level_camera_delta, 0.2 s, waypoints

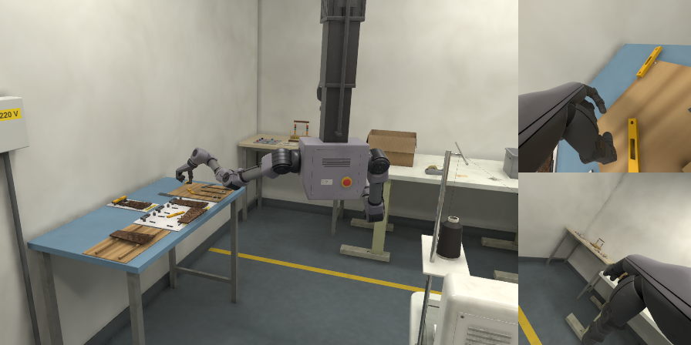R 608 646 2305, -3 88 47, -4 -47 88, 96, tips 15 -12 123, 26 105 124, 5 106 125, -16 106 122, -40 102 103. L -438 726 2241, -11 99 -10, 88 5 -48, 20, tips 15 -22 108, 23 -71 109, 5 -44 75, -11 -40 66, -27 -38 60. Base. Camera 773, 0 28 96, 100 -1 0

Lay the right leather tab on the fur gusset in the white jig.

R505496507500500499500t500500500 L505500508501500500501t500500500i500499500m500500500r500501499l500500499 B534484461
